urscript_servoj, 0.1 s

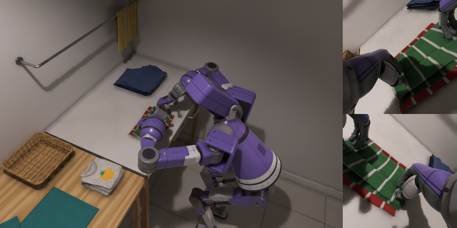R joints 128 49 -89 126 63 -80 72, 497 -103 848, -9 0 -100, 99 14 -9, 15, tips 15 32 124, 21 62 125, 4 62 125, -13 63 122. L joints 130 45 -91 123 63 -79 73, 509 88 848, -8 0 -100, -99 13 8, 16, tips 15 -32 124, 21 -62 125, 4 -62 126, -13 -63 121. Torso joints 266. Base. Camera -20 1036 2032, 27 -67 -69, -90 -42 5
servoj([2.2414, 0.8467, -1.5526, 2.1985, 1.0949, -1.3939, 1.2589]) # right
rq_move(214) # right
set_thumb([0.015, 0.032, 0.124]) # right
set_index([0.021, 0.062, 0.125]) # right
set_middle([0.004, 0.062, 0.125]) # right
set_ring([-0.013, 0.063, 0.122]) # right
servoj([2.2649, 0.7822, -1.5814, 2.1427, 1.0934, -1.3865, 1.2802]) # left
rq_move(214) # left
set_thumb([0.015, -0.032, 0.124]) # left
set_index([0.021, -0.062, 0.125]) # left
set_middle([0.004, -0.062, 0.126]) # left
set_ring([-0.013, -0.063, 0.121]) # left
set_torso([0.266])
set_base([0.000, 0.000, 0.0000])

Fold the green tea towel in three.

servoj([2.2427, 0.8418, -1.5448, 2.1774, 1.1404, -1.3980, 1.2394]) # right
rq_move(200) # right
set_thumb([0.015, 0.028, 0.124]) # right
set_index([0.021, 0.065, 0.125]) # right
set_middle([0.004, 0.065, 0.125]) # right
set_ring([-0.013, 0.066, 0.122]) # right
servoj([2.2673, 0.7748, -1.5735, 2.1212, 1.1426, -1.3949, 1.2599]) # left
rq_move(199) # left
set_thumb([0.015, -0.028, 0.124]) # left
set_index([0.021, -0.065, 0.125]) # left
set_middle([0.004, -0.066, 0.126]) # left
set_ring([-0.013, -0.066, 0.121]) # left
